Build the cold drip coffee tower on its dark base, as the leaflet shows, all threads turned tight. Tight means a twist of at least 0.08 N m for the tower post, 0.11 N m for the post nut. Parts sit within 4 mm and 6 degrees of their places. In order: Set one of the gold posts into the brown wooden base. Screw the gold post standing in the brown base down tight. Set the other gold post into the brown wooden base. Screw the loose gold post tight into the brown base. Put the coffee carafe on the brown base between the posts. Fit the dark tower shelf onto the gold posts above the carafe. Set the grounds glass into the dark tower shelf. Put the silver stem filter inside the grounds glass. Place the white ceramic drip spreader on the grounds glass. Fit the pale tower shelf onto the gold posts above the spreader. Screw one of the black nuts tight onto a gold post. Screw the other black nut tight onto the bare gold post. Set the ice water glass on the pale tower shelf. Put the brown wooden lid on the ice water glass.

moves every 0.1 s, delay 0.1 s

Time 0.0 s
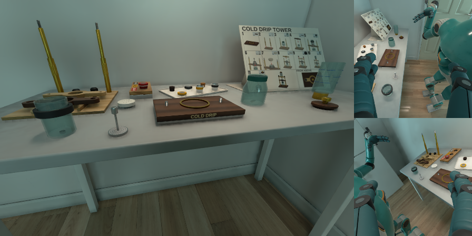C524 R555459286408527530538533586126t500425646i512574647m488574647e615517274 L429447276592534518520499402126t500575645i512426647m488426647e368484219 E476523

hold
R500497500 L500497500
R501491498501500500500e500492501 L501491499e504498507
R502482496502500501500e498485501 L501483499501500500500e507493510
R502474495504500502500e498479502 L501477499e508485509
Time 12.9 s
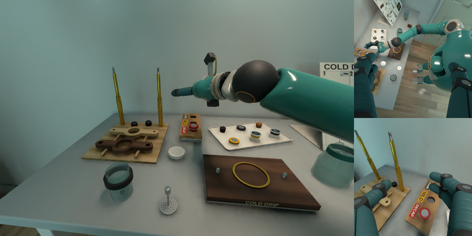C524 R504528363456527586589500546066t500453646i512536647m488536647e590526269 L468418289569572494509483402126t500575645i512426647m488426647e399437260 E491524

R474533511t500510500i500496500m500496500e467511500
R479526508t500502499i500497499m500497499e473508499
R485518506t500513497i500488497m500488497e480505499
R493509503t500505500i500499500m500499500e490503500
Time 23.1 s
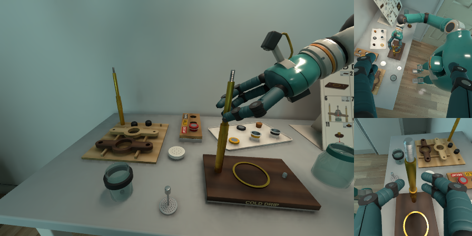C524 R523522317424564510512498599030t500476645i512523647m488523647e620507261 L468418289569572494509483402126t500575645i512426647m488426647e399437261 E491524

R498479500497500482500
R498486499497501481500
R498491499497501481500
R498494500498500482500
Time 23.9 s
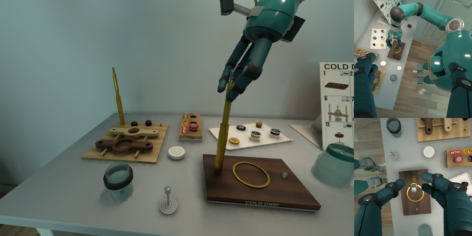C524 R523514316471596505512499599030t500476645i512523647m488523647e604486285 L468418289569572494509483402126t500575645i512426647m488426647e399437261 E491524

R497496500498500482500e473479520
R497496499497500483500e475475517
R497497499498500487500e480478513
R498498500499500491500
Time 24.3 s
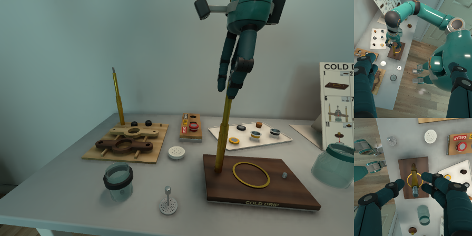C524 R522513316495600502512498599030t500476645i512523647m488523647e594476292 L468418289569572494509483402126t500575645i512426647m488426647e399437260 E491524

R499499500499500495500
R500499500
hold
hold
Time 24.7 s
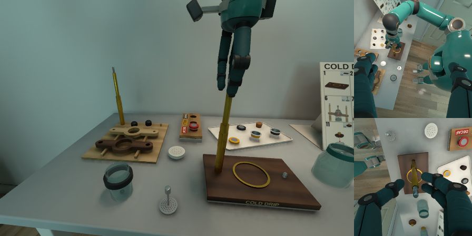C524 R522513316500600501512499599030t500476645i512523647m488523647e591475293 L468418289569572494509483402126t500575645i512426647m488426647e399437261 E491524

R501503500t500504500i500495500m500495500e504495498
R503505500500496501500t500502499i500498499m500497499e507490497
R503503500500477501500t500506498i500495498m500495498e508485497
R502502499499457500500t500504500i500496500m500496500
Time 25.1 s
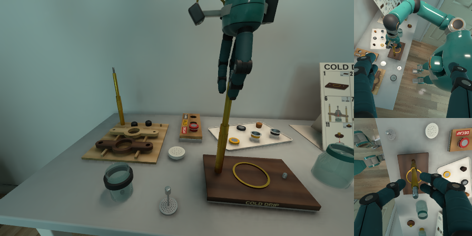C524 R523515316499600501497499600023t500479644i512519646m488519646e594472292 L468418289569572494509483402126t500575645i512426647m488426647e399437260 E491524

R501499500500447500500
R501500501500445500500t500499501i500501501m500501501
R502500501500445500500t500502499i500498499m500498499
R501500501500445500500t500501500i500499500m500499500e501497500
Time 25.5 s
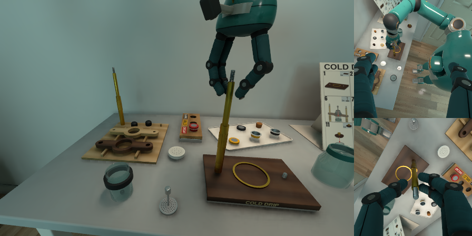C524 R524514316499600501426499567019t500482645i512517646m488517646e594472292 L468418289569572494509483402126t500575645i512426647m488426647e399437260 E491524

R501500502501445500500t500502500i500498500m500497500
R501500502501445500500t500505499i500496499m500496499
R500500501500444499500t500506498i500495498m500494498
R500500501500445499500t500499501i500501501m500501501
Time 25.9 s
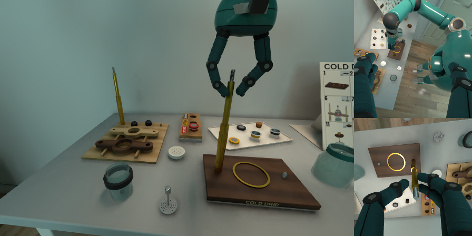C524 R524514316499600501400499490010t500486644i512513645m488513645e594471292 L468418289569572494509483402126t500575645i512426647m488426647e399437261 E491524

R499500502500445500500m500503501
R499500502500445500500i500503501
R499500501501445500500
R499500501501445500500e500497500
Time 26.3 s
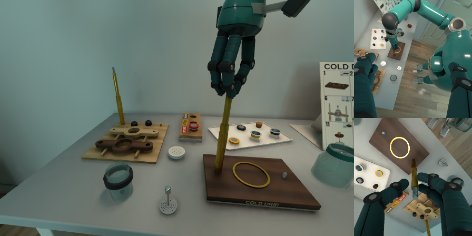C524 R524514317499600501432500427015t500484645i512516647m488516646e594471292 L468418289569572494509483402126t500575645i512426647m488426647e399437261 E491524

R498500500500445500500
R498500500500445499500t500504500i500496500m500496500
R498501500501445500500t500505500m500495500
R499500500501444500500t500505500i500496500m500495500
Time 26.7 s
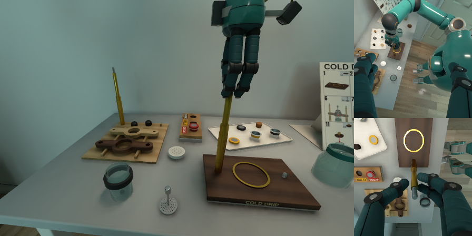C524 R523514317499600501518501402010t500486646i512513646m488513647e593471292 L468418289569572494509483402126t500575645i512426647m488426647e399437261 E491524

R499500499500444500500t500505500i500495500m500495500
R498500499500448499500t500505500m500495500
R499500499500468500500t500500499i500495500m500495500
R500500500500489500500t500499500i500500499m500495500
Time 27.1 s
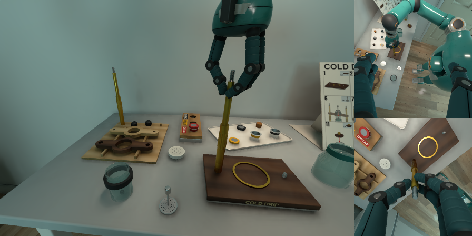C524 R522514317499600501577502436003t500489646i512510647m488509647e593472293 L468418289569572494509483402126t500575645i512426647m488426647e399437260 E491524

Rt500505498i500497499m500498499
Rt500509497i500496498m500497498
R500500500500504500500t500508497m500498498
R501500500500522500500m500497498
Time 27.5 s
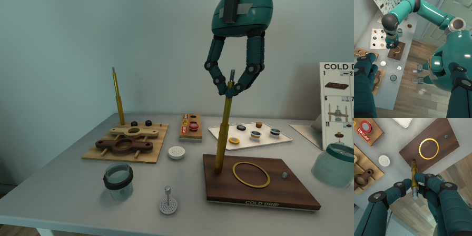C524 R522514317499600501576502436001t500491645i512510647m488508647e593472293 L468418289569572494509483402126t500575645i512426647m488426647e399437261 E491524

R502500500500542500500e502496499
R502500500500551500500
R502500500500552500500i500496499m500497499
R502500500499552500500t500507497i500495498m500496498
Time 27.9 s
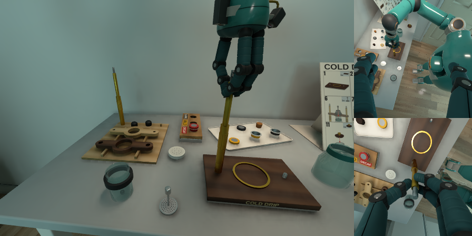C524 R523515317499600502518502402000t500491645i512509646m488507646e593471292 L468418289569572494509483402126t500575645i512426647m488426647e399437260 E491524

R502500500499553501500t500508497
R502500499500553501500
R502500498500552500500
R501500498499552500500
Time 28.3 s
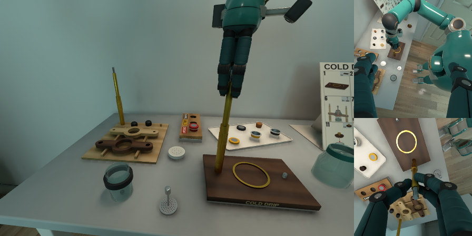C524 R523515317499600501442500418000t500491645i512509646m488507646e594472292 L468418289569572494509483402126t500575645i512426647m488426647e399437260 E491524

R501500498499553500500e501497500
R501500498500553500500
R500499498500552500500
R500499498500552500500
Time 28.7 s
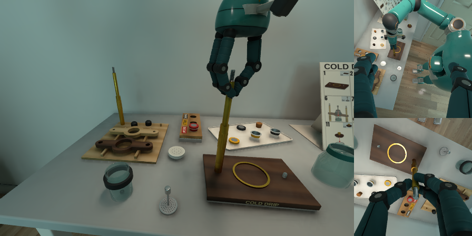C524 R524514317499600501401500484000t500491645i512509646m488507646e594471292 L468418289569572494509483402126t500575645i512426647m488426647e399437261 E491524

R499500498500553501500
R499500498500553501500
R499499498499553500500
R498500498499552500500e499497500
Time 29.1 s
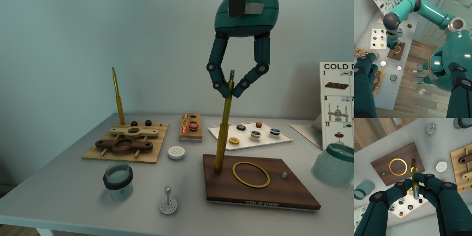C524 R524514316499600501419499559000t500492645i512509646m488507646e594471292 L468418289569572494509483402126t500575645i512426647m488426647e399437261 E491524

R498500499500552500500
R498499499500553500500
R498500499500553501500
R498500500500553501500
